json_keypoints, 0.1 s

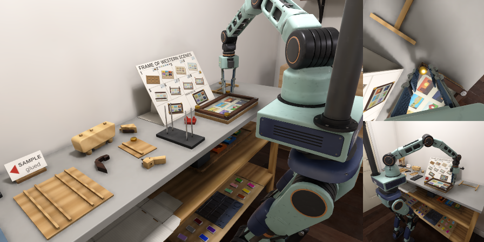R 534 -393 61, 0 1 -100, -67 -74 0, 33. Base. Camera -167 747 477, 63 -66 -41, -74 -66 -6
{"arm": {"points": [534.5, -394.1, 180.8, 552.3, -373.7, 60.8, 516.4, -413.2, 60.7]}, "base": [0.0, 0.0, 0.000]}

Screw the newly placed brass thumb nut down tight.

{"arm": {"points": [535.2, -393.7, 180.8, 553.1, -373.0, 61.0, 517.1, -412.7, 60.7]}, "base": [0.0, 0.1, 0.000]}
